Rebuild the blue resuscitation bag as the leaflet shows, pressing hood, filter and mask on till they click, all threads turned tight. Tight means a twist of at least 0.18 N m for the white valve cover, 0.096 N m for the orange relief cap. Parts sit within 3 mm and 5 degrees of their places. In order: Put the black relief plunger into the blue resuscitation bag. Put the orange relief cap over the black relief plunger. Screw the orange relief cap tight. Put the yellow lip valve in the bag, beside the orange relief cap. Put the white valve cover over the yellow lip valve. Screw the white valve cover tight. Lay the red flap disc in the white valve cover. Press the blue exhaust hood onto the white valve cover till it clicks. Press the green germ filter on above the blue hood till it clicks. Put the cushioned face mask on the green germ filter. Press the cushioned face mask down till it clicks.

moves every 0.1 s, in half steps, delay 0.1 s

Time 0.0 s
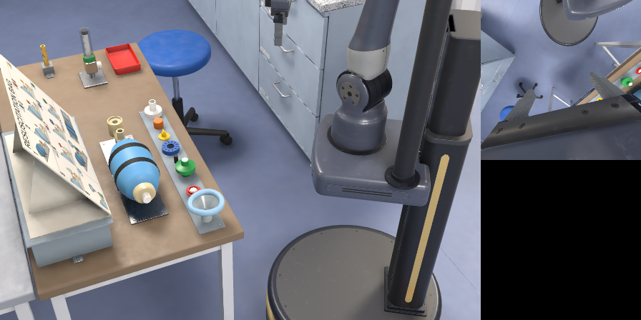C540 R527729658500600501484501401110e583645601

hold
B505500500
B518500500
B534500500
B546500500
B548500500
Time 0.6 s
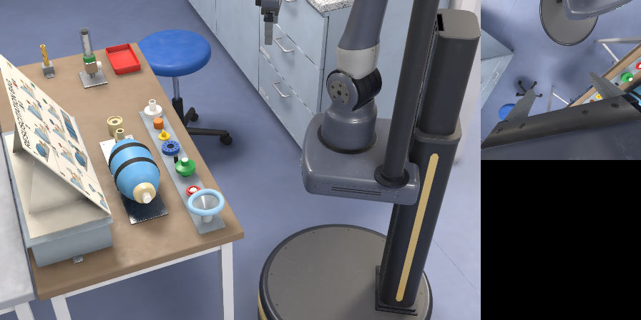C540 R515729661500600501484501401110e571645603

B540500500
B526501500
hold
hold
hold
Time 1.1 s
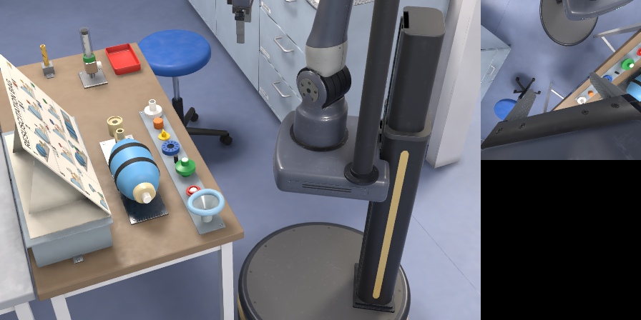C540 R503729662500600501484501401110e559645605

hold
hold
hold
hold
R487514486500490500460
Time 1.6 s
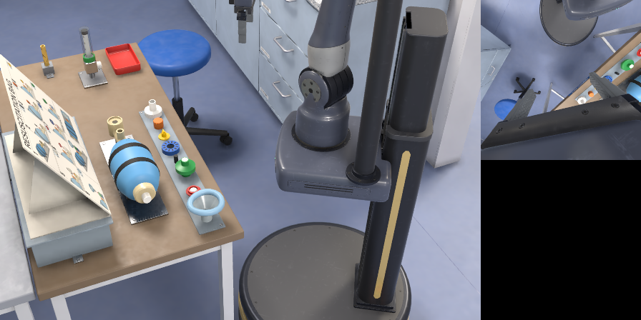C540 R503729662500600501484501401110e559645605

R472530467500478500460
R458544450500462500460
R449556439500450500460
R443564431500444500460
R440566428499442502460
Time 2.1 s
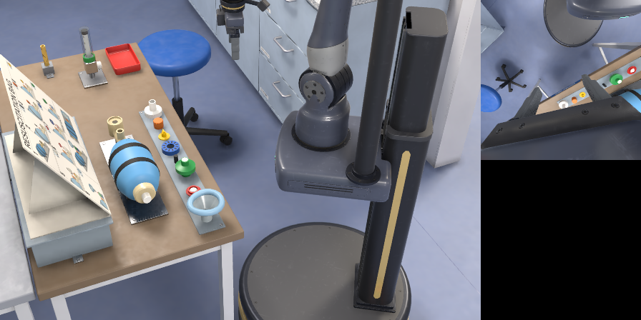C540 R491742648500600501521501402073e555645609

R438568426498442501461
R437568425498442501500
R436568427499442502500
R438570428499442502500
R438570428499442502500
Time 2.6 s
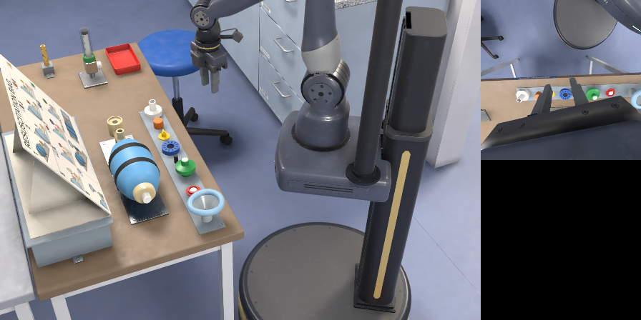C540 R476759630500600501564501424034e541646613

R438572428499442502500
R440570428498442501500
R439570430498442501500
R445566438499444502500
R452562444499444502500
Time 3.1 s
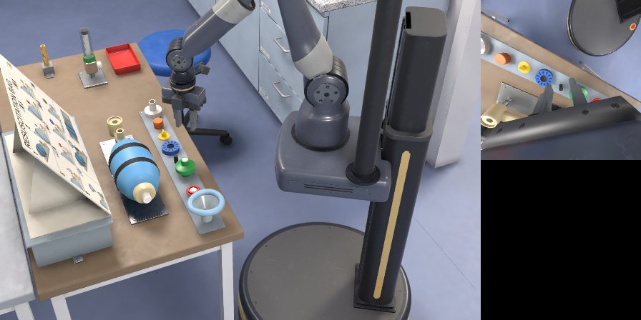C540 R458780609500600500596501473034e512656609

R464550458498452501500
R478536477498464499500
R490522491499476502500
R499512498499486502500
R502504501
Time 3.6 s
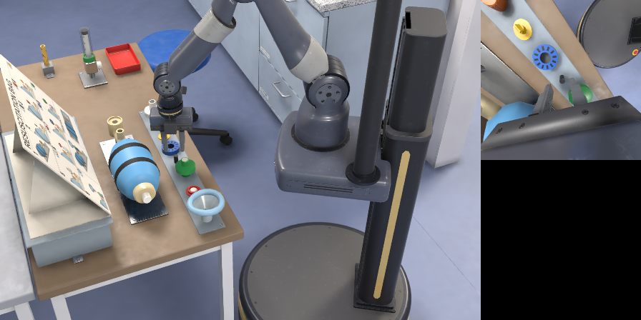C540 R452789603499600500600501504034e502662606

R501502502500498500500
hold
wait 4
R504498501
hold
hold
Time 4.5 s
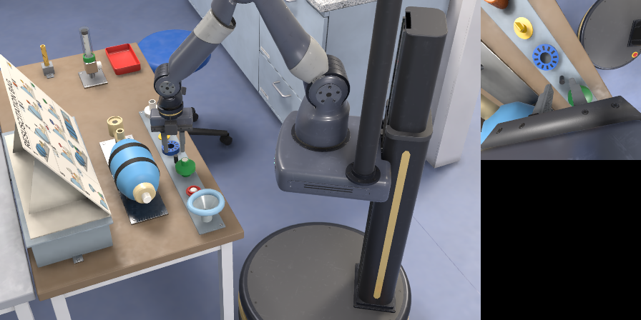C540 R452789603499600500600501505034e502662606

hold
R502510499500500500488
R504520499
R504524499
R502522501
R502518501
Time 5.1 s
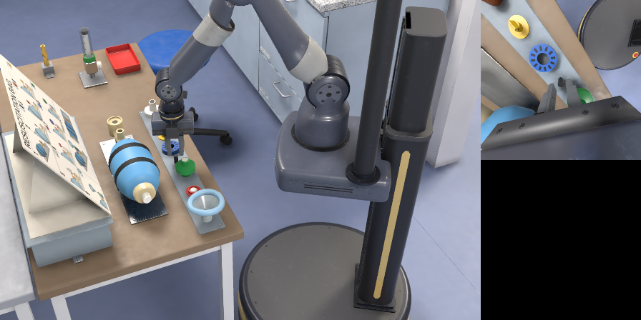C540 R453793603500600500600500505022e499664606

R502510501
hold
hold
R501500502500500500487
hold
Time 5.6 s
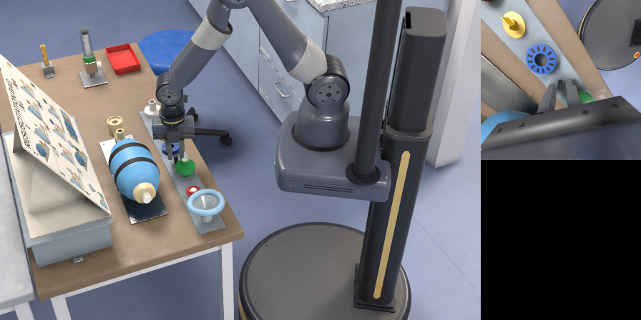C540 R453796602500600500600500505022e497666606

hold
R500498500
hold
hold
hold
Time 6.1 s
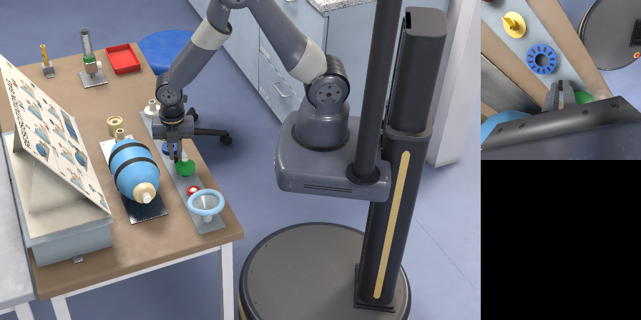C540 R453796602500600500600500505011e497666606

R498476501
R489452503
R467436505
R448434506
R435434508
R431438509
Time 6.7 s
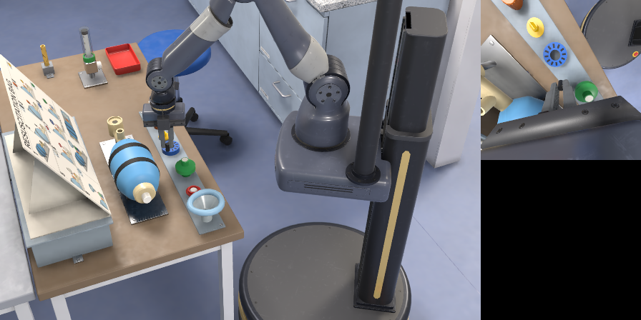C540 R444782603500600500600500505011e502662607

R426442510
R424448509
R422452508
R422456508
R438474507
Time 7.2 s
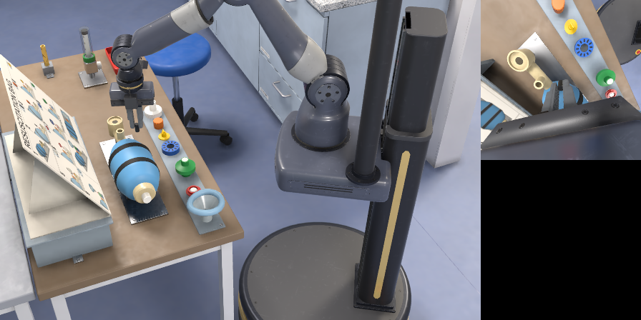C540 R423767606500600500600500505011e495667608

R457490506
R478502504
R496506501
R502504501499500502500
hold
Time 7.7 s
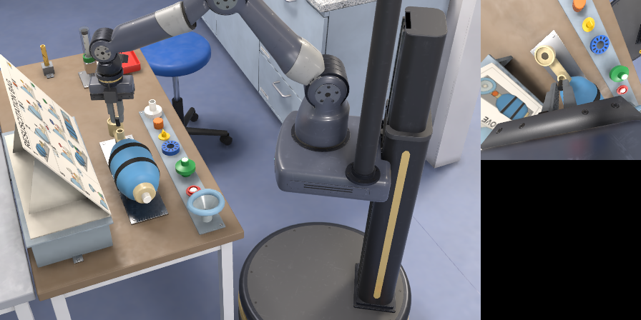C540 R415766606500600500600500505011e491671608

hold
hold
hold
R504502501
R504504501
R504508501
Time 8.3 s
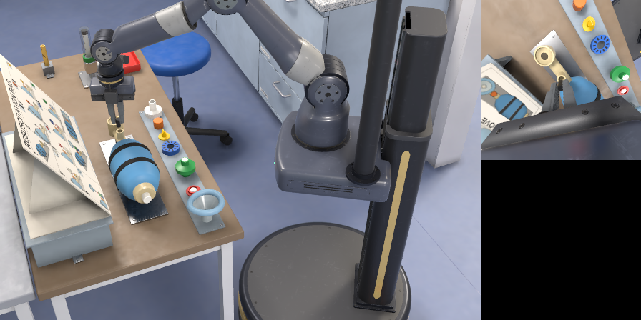C540 R415766606499600500600501505011e491671608

R504510501
R502510501
R502510501
R502510501
R504510501
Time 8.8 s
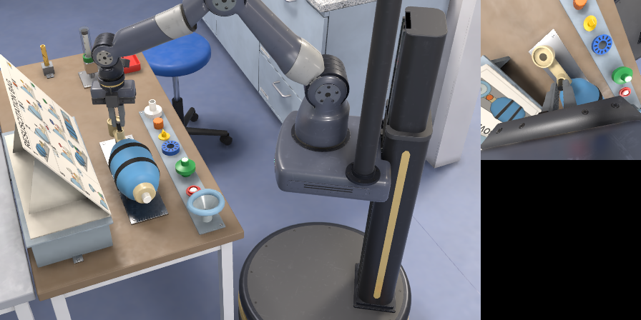C540 R415769606499600500600501505011e490672608

R504510501
R502510501
R502508501
R502508501
R502508501
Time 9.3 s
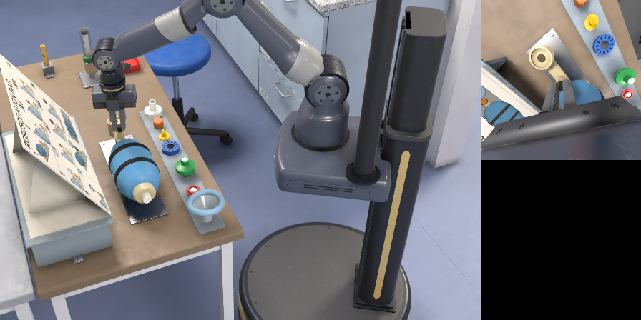C540 R416773606499600500600501505011e489673608

hold
hold
R502500501500500500511
hold
hold
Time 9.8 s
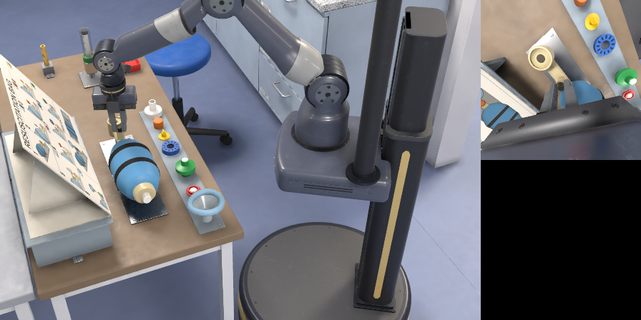C540 R415773606499600500600501505022e489673608

hold
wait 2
R501474502
R503452505
R513450520500496500500
R524470538500492500525
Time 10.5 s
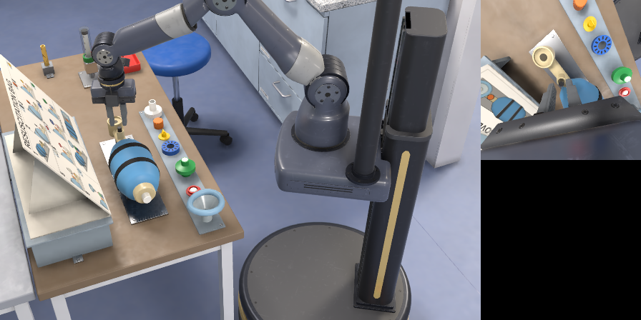C540 R416767607499600500600501505022e491671608

R533500558500488500500
R540528568500484500500
R541542573500484500500
R543546573500484500500
R542548571500484500500
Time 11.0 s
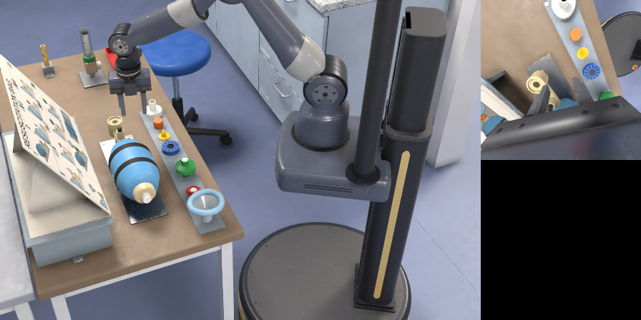C540 R426773626500600500598500519047e496667617

R540550570500482500500
R538552568500482500500
R536554563500484500500
R528546546500486500500
R519536528502488501500
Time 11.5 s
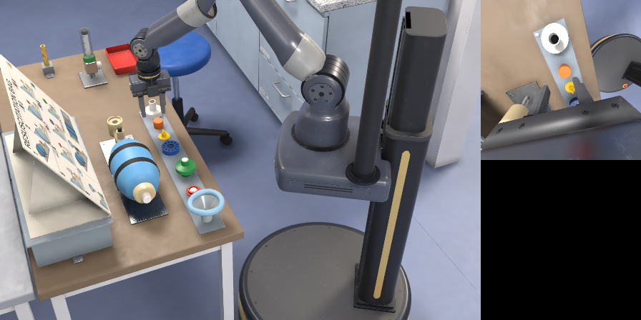C540 R435786642500600499594500533047e495670625

R509522513502492501500
R503512503500496500500
R502504501
R502500501
hold
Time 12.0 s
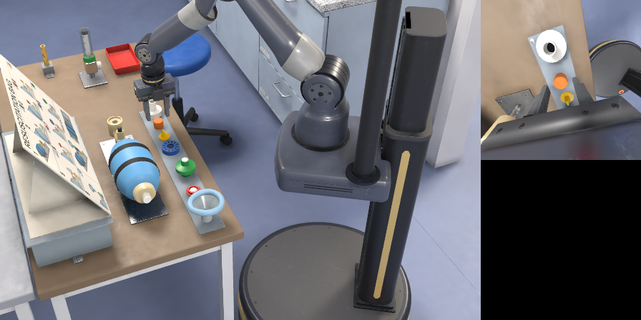C540 R436791644500600499592500538047e493672628

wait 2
R500512500500500500491
R500522500
R501526498
R501524498
R502518501
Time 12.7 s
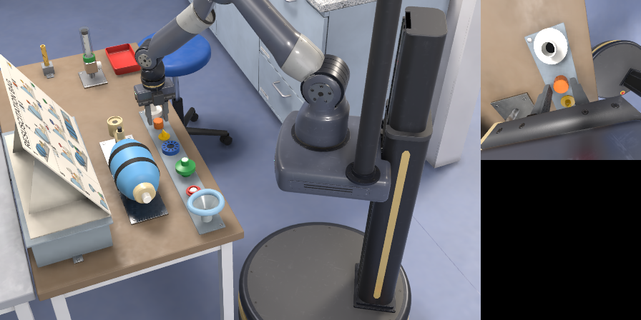C540 R436796644500600499592500538038e490675629

R502510501
hold
hold
R502498501500500500487
hold
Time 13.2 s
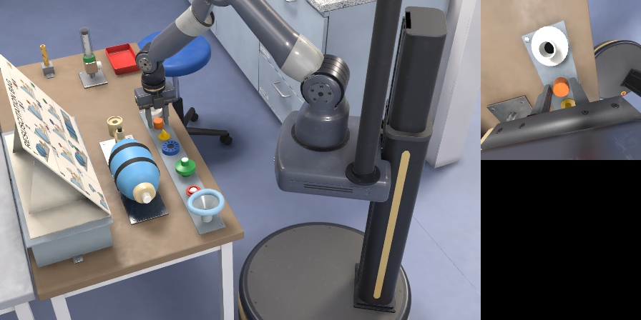C540 R436798644500600499592500538035e489676629

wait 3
R502498501500500500496
hold
hold
R497476495499496502500
R494452486499490502500
R484434464500484500500
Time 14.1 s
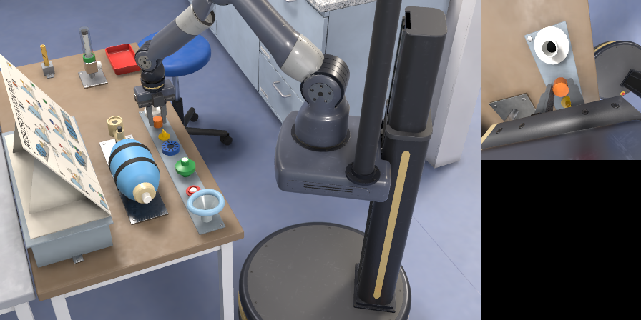C540 R435793643499600499591501541028e491673627

R470428445500478500500
R462426432500474500500
R459432426500472500500
R459438421500472500500
R459440421500474500500
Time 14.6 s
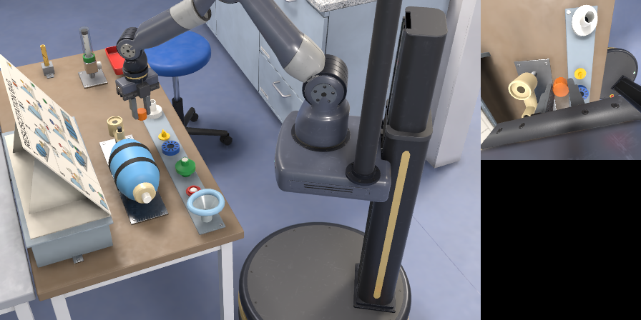C540 R425774624500600500579500562028e494668616

R460446424498474499500
R461456426498474499500
R469476443499478502500
R480490461499482502500
R491502481498488499500
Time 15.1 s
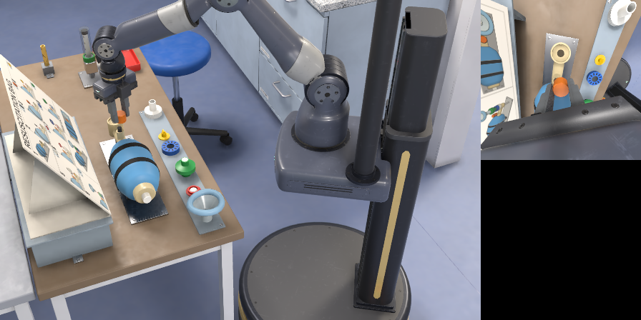C540 R416765607500600500563500577028e492670608

R499506496500492500500
R502504501
hold
R501500502
hold
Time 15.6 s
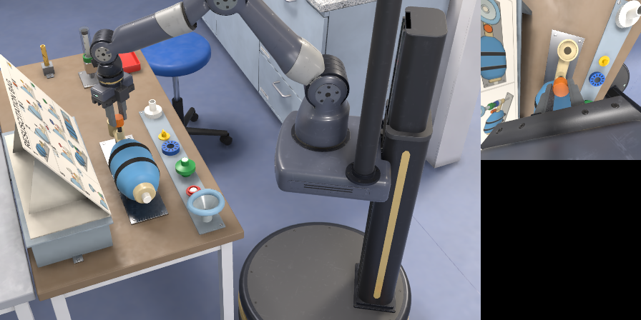C540 R415766606500600500561500580028e491671608

hold
R502498501
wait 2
R504506501
R504516501
R502520501
R502522501
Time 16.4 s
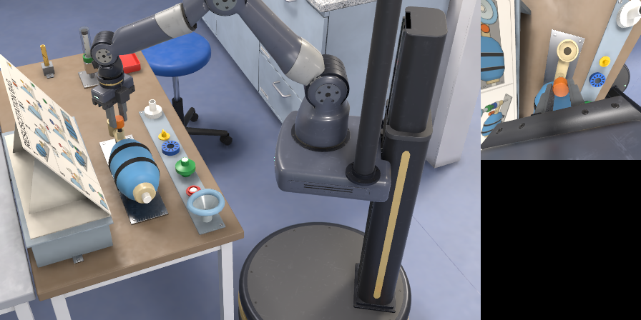C540 R415769606500600500561500580028e490672608

R504518501
R504512501
R502508501
R502504501
hold
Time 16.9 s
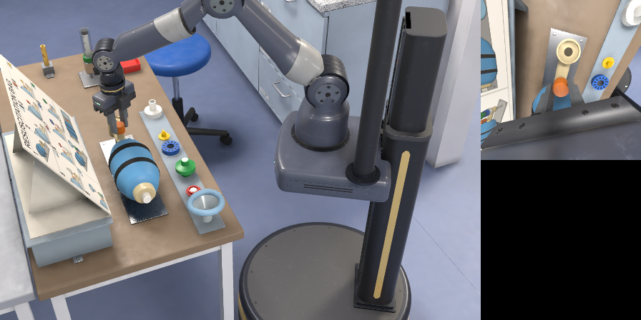C540 R415773606500600500561500580028e489673608

hold
R502500501500528500505
R502500501500558500500
R502500501500586500500
R502500501500606500500
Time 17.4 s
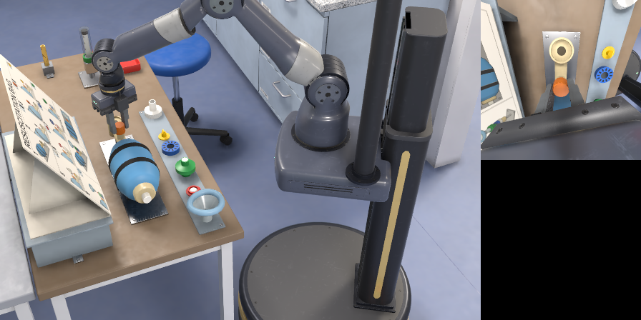C540 R415773606500600500581500559028e489673608

R502500501500616500500
R502500501500620500500
R502500501502620501500
R502500501502618501500
R502500501500616500500
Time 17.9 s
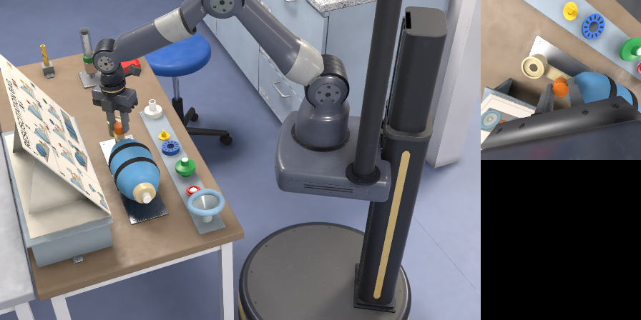C540 R416773606499600500584501446028e489673608

R502500501500618500500
R502500501501618498500
R501500502501618498500
R501500502501618498500
R501498502502618501500
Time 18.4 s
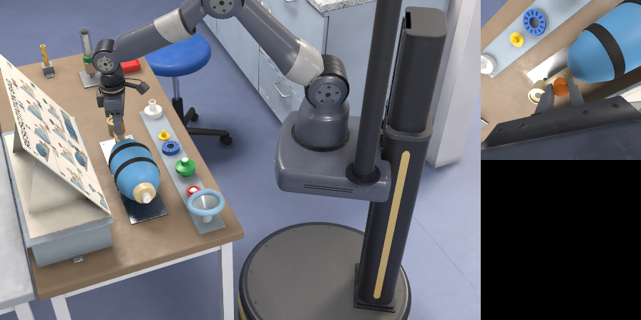C540 R416773606500600500489500401028e489673608

R501498502502616501500
R501498502501616498500
R501498502501620498500
R501498502502620499500
R501498502502618499500
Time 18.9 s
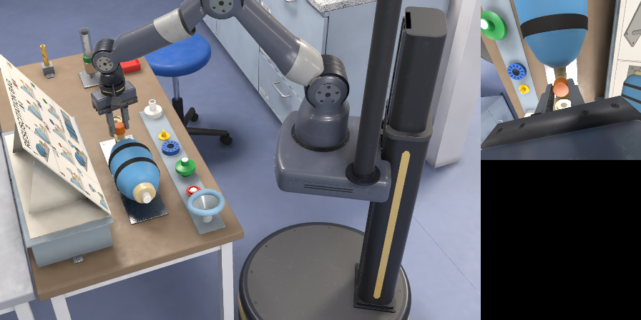C540 R416773606500600500406500466028e489673608

R501498502502616499500
R501498502502618499500
R501498502501616498500
R503498503501620498500
R503498503501614498500
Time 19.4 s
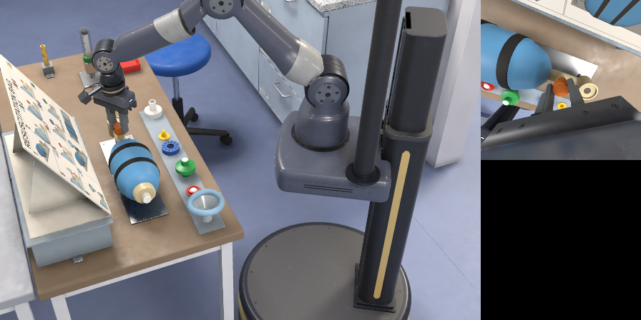C540 R415773606500600499427500568028e489673608

R503498503501596498500
R504498501501572498510
R504498501501540498509
hold
R502498501500502500500
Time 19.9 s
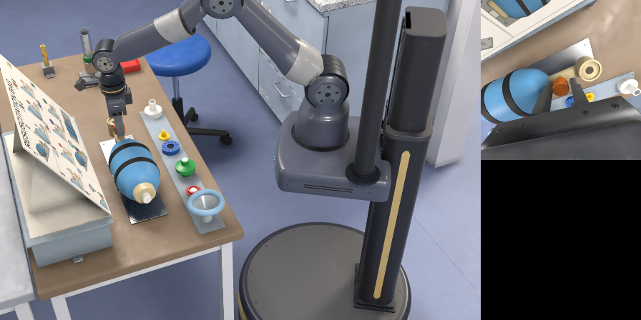C540 R416773606500600500474500596037e489673608

R502498501500492500500
R502498501500450500500
R502500501500406500500
R502500501498388501500
R502498501498382501500
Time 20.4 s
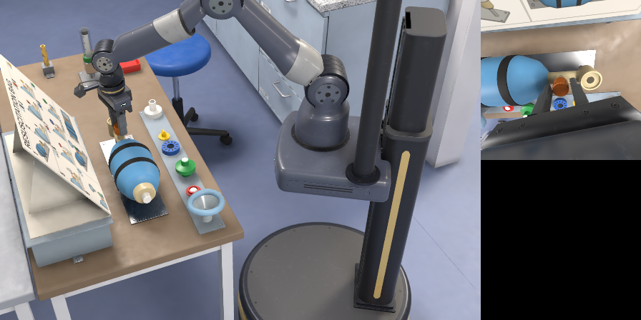C540 R415773606501600500425501566037e489674608

R503498503500382500500
R504498501500380500500
R502498501498384501500
R502498501498384501500
R502498501500382500500
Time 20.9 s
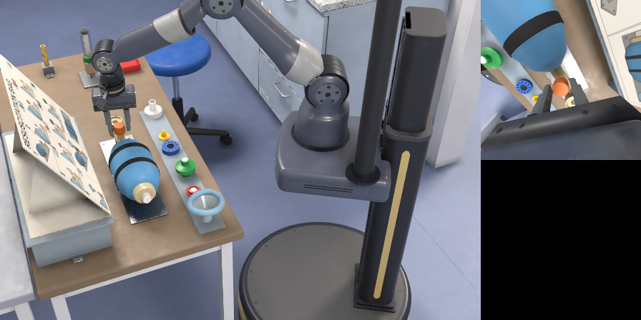C540 R416773606500600500407500463037e489673608

R502498501500382500500
R502498501499382502500
R502498501499382502500
R502498501500382500500
R501498502498382499500
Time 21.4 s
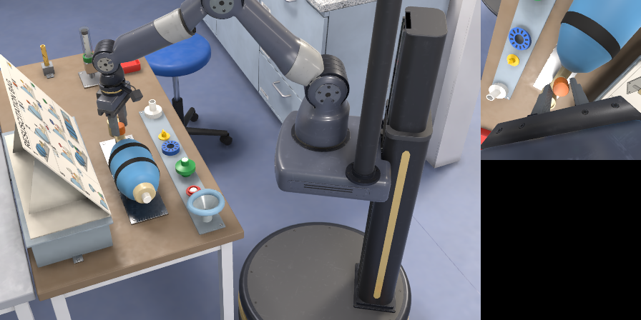C540 R415773606500600501481501402037e489673608

R501498502498382499500
R502498501499380502500
R502500499499382502500
R502498501500392500487
R501498502500432500500
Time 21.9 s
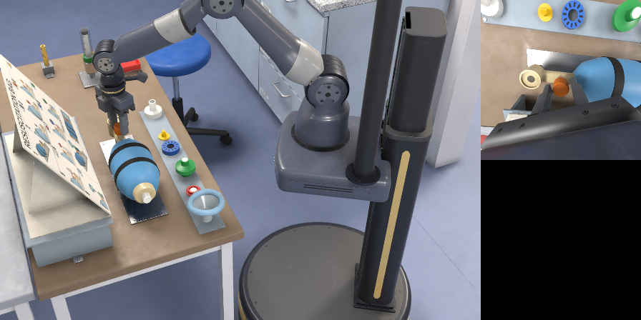C540 R415773606500600500579500438037e489673608

R502498501500474500500
hold
hold
R501498502499500502496
hold
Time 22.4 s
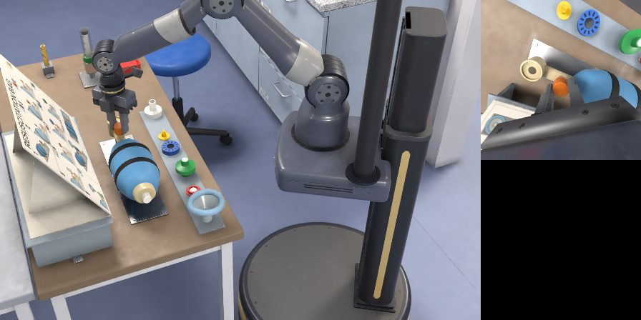C540 R415773606500600500590500456028e489673608

hold
R502498501500526500500
R502498501500554500500
R502498501500584500500
R502500501500606500500
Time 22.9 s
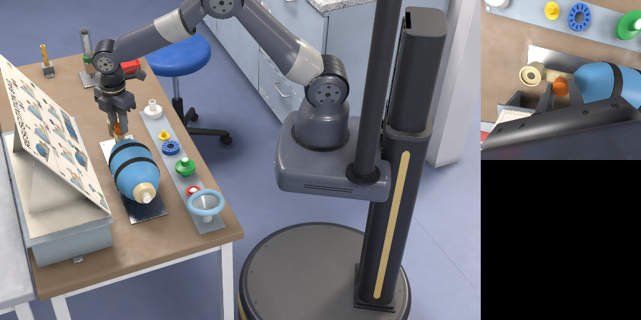C540 R415773606500600500575500433028e489673608

R502500501500616500500
R502500501501616498500
R502500501501616498500
R502500501502618501500
R502500501502620501500
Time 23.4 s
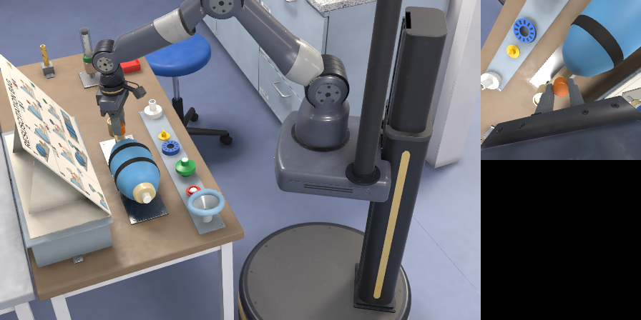C540 R415773606500600500466500406028e489673608

R502500501501618498500
R502500501501618498500
R502500501501620498500
R502500501502618499500
R502498501502620499500
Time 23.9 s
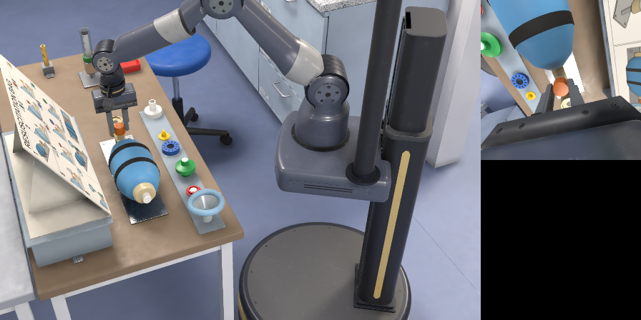C540 R415773606500600500401500489028e489673608

R502498501501618498500
R502500501500616500500
R502498501500618500500
R502498501501614498500
R502498501501594498500
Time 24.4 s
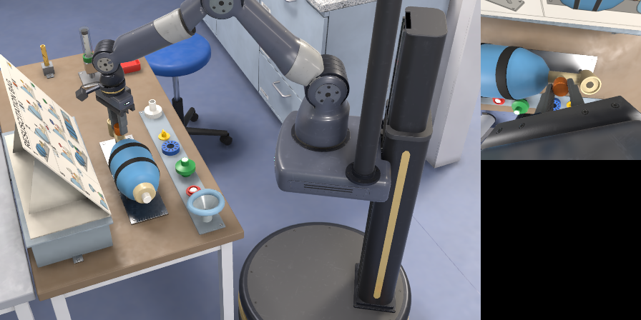C540 R415773606500600500445500584028e489673608

R502498501500568500510
R502498501500538500509
hold
hold
R502500501498492499500
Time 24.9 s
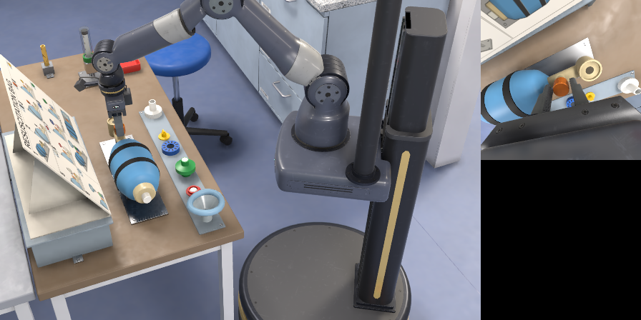C540 R415773606500600500475500597037e489674608

R502500501498452499500
R504498501500410500500
R504498501499388502500
R502498501499382502500
R501498502500382500500
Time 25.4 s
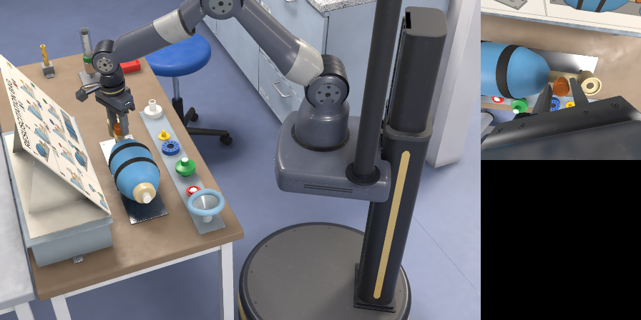C540 R415774606500600500414500550037e489674608

R502498501498382499500
R502498501498384499500
R502498501499382502500
R502498501499380502500
R504498501498380499500
